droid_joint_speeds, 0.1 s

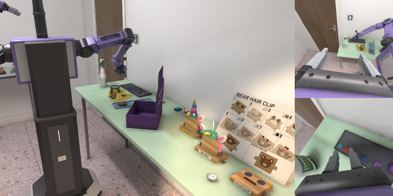R joints 34 110 109 111 34 39 78, 397 -630 118, 45 -41 -79, -72 -69 -5, 32. L joints 135 58 88 97 129 79 -61, 437 110 638, 17 -87 -47, -98 -12 -15, 94. Torso joints 757. Base. Camera -1510 108 647, 84 -43 -34, -45 -89 0

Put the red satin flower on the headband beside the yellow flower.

[-0.05, -0.35, -0.09, -0.34, -0.23, -0.01, 0.09, 0.66, 0.00, 0.00, 0.00, 0.00, 0.00, 0.00, 0.00, 0.00, -0.001, 0.000, 0.000, 0.00]
